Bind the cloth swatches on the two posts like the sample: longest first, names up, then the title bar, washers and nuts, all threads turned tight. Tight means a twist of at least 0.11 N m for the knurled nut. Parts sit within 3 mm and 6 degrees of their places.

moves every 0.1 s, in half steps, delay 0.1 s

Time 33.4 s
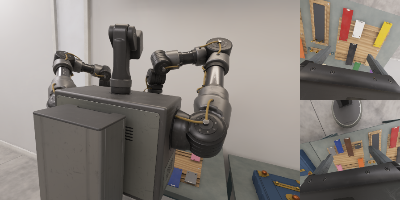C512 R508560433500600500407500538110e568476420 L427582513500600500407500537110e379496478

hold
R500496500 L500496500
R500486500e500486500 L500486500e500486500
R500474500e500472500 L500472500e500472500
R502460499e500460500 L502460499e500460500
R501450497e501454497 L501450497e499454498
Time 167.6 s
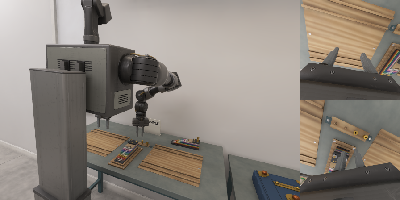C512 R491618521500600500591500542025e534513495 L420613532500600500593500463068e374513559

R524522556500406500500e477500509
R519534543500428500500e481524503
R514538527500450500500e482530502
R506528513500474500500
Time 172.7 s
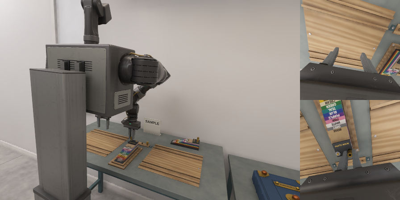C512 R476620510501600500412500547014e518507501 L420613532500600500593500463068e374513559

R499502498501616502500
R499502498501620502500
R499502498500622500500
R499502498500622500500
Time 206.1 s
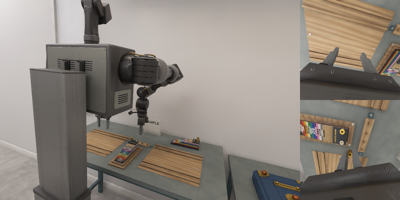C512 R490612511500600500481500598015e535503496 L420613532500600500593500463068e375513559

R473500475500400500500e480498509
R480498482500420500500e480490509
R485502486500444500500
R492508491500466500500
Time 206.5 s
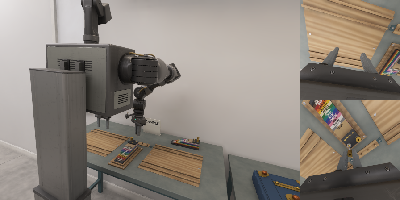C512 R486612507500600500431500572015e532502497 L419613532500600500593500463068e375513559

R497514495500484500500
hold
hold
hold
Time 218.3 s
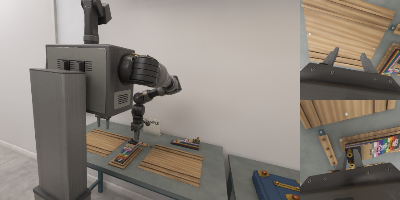C512 R486621506500600500486500401021e534517494 L420613532500600500593500463068e375513559

R499500498500380500500e485470513
R502500499500380500500
R502500499500380500500e493490504
R500498500500378500500
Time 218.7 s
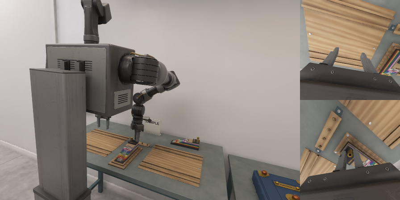C512 R486621506500600500555500417021e532513496 L420613532500600500593500463068e375513559

R500500500500380500500e502504499
R500500500500380500500
R500500500500380500500e505508497
R500498500500380500500
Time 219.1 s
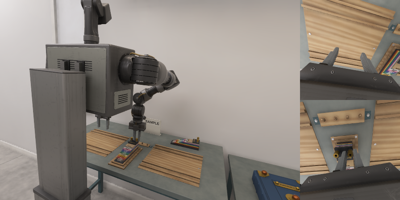C512 R486621506500600500600500496021e531512496 L420613532500600500593500463068e375513559

R500500500500380500500e503504498
R500500500500380500500
R500500500500380500500e503504498
R500500500500380500500
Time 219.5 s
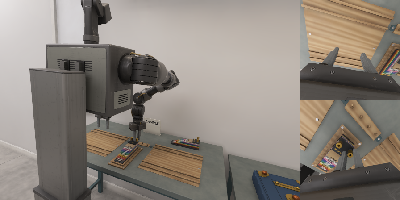C512 R485621506500600500577500564021e531512496 L420613532500600500593500463068e375513559

R502500499500380500500e505506497
R500498500500380500500
R499500498498382501500e505508497
R500500500500380500500
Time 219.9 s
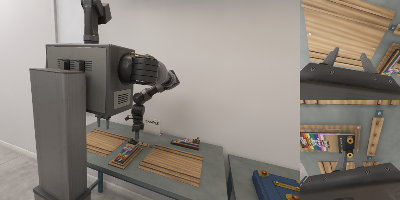C512 R486621506500600500505500600021e531512496 L419613532500600500593500463068e375513559

R502502499500380500500
R500498500500378500500
R500500500500394500486
R500500500500472500500
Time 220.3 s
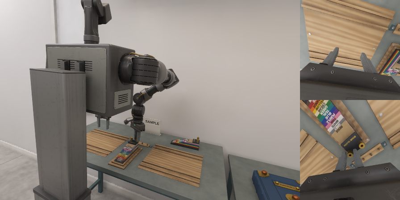C512 R486621506500600500422500563021e529509498 L420613532500600500593500463068e375513559

R502500499500558500500
R502500499500610500500
R500500500500620500500
R500500500500622500500
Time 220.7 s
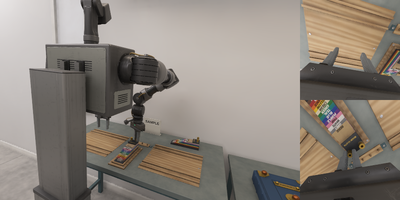C512 R486621506500600500451500587014e532513496 L420613532500600500593500463068e375513559

R500500500500620500500
R499500498500620500500
R499500498500620500500
R499500498500620500500
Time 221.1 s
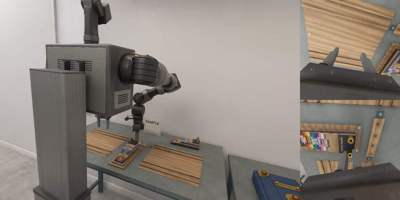C512 R486621506500600500532500595014e535519493 L419613532500600500593500463068e375513559

R500500500500620500500e509524489
R500500500500622500500
R500500500500620500500
R499500498500620500500
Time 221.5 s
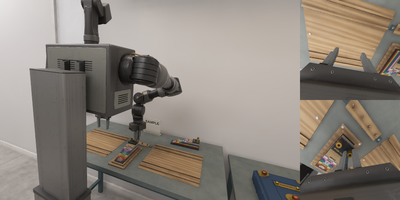C512 R486621506500600500592500540014e537524491 L420613532500600500593500463068e375513559

R500500500500620500500
R499500498500620500500e499506498
R499500498500620500500e498498501
R497500499500620500500e498494504
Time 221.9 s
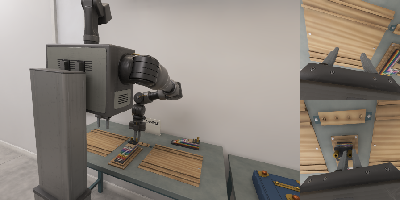C512 R486621506500600500591500459014e538527489 L420613532500600500593500463068e375513559

R497500499500620500500e498500501
R499500498500620500500e500502500
R500500500500622500500e498498501
R500500500500620500500
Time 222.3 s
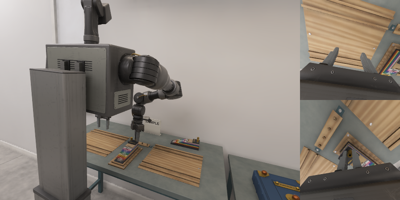C512 R486621506500600500531500405014e538527489 L420613532500600500593500463068e375513559

R500500500500620500500e497496502
R500500500500622500500
R500500500500620500500e498494504
R500500500500620500500e501496502
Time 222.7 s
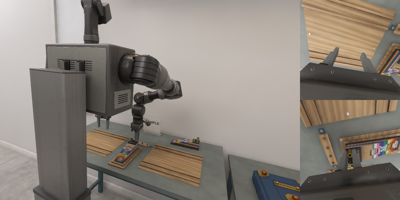C512 R486621506500600500450500413014e538527489 L420613532500600500593500463068e375513559

R500500500500620500500
R500500500500622500500e502500499
R500500500500612500500
R502500499500574500500e498500501
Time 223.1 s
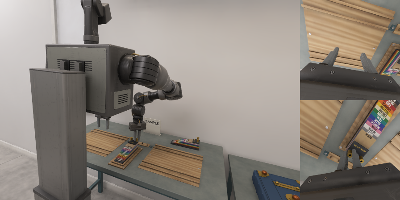C512 R486621506500600500402500478014e538527489 L420613532500600500593500463068e374513559

hold
hold
R500500500500500500500
hold
R500500500500476500510
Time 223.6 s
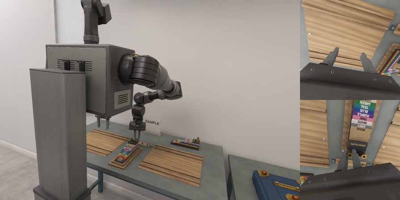C512 R486621506500600500400500501014e538527489 L420613532500600500593500463068e375513559

R500500500500430500507
R500500500500394500500
R500500500500382500500e490470514
R500500500500380500500
